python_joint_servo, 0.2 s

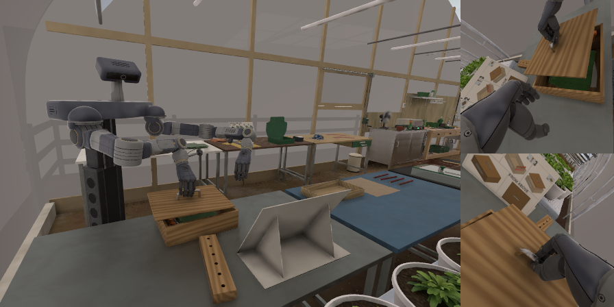R joints 8 85 -96 95 53 -105 121, 471 -27 167, 0 -1 -100, 81 -58 0, 0, tips 15 43 123, 20 51 125, 5 47 123, -12 47 121, -28 53 109. L joints 33 85 -81 39 116 -85 -81, 614 230 199, -1 0 -100, -9 100 0, 58, tips 15 -10 124, 21 -83 125, 4 -84 125, -13 -84 122, -28 -85 109. Torso joints 626. Base. Camera 1006 -855 589, -37 90 -23, 92 39 3
right.servo_j([0.143, 1.486, -1.678, 1.665, 0.926, -1.827, 2.104])
right.gripper.move(0.000)
right.move_thumb(0.015, 0.043, 0.123)
right.move_index(0.020, 0.051, 0.125)
right.move_middle(0.005, 0.047, 0.123)
right.move_ring(-0.012, 0.047, 0.121)
right.move_little(-0.028, 0.053, 0.109)
left.servo_j([0.580, 1.483, -1.416, 0.678, 2.031, -1.488, -1.406])
left.gripper.move(0.058)
left.move_thumb(0.015, -0.010, 0.124)
left.move_index(0.021, -0.083, 0.125)
left.move_middle(0.004, -0.084, 0.125)
left.move_ring(-0.013, -0.084, 0.122)
left.move_little(-0.028, -0.085, 0.109)
torso.move(0.626)
base.move(0.000, 0.000, 0.000)

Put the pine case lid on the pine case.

right.servo_j([0.014, 1.474, -1.683, 1.571, 0.938, -1.832, 2.143])
right.move_thumb(0.017, 0.069, 0.110)
right.move_index(0.019, 0.032, 0.116)
right.move_middle(0.005, 0.043, 0.120)
right.move_little(-0.028, 0.051, 0.108)
left.servo_j([0.580, 1.477, -1.418, 0.679, 2.029, -1.483, -1.408])
left.gripper.move(0.059)
left.move_ring(-0.013, -0.083, 0.122)
torso.move(0.629)
